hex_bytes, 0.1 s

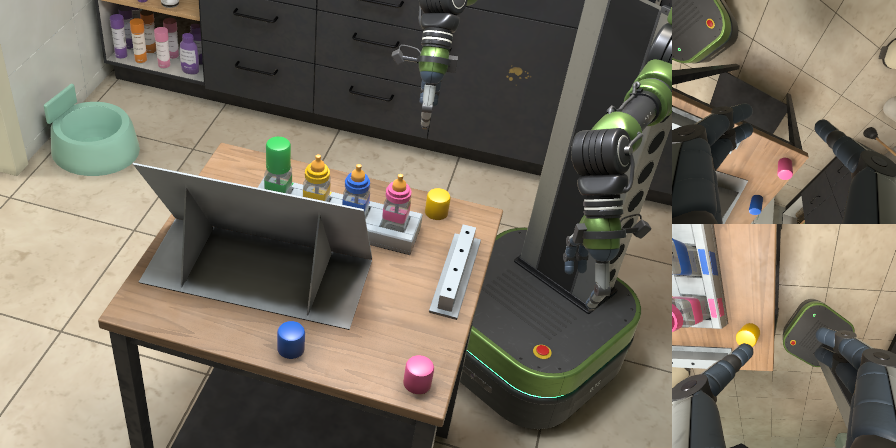R 238 1105 1565, 0 100 0, 16 0 99, 65, tips 0 -42 145, 12 41 146, -12 40 146. L 466 1097 1069, 0 100 0, 12 0 -99, 65, tips 0 42 145, 12 -41 146, -12 -41 146. Base. Camera 1299, 3 68 74, 100 -4 0

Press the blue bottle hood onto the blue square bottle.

7FD7FA8008008008007B18008008008008008008008008008028078048008008007A68008008008008008008008008007E79117B1
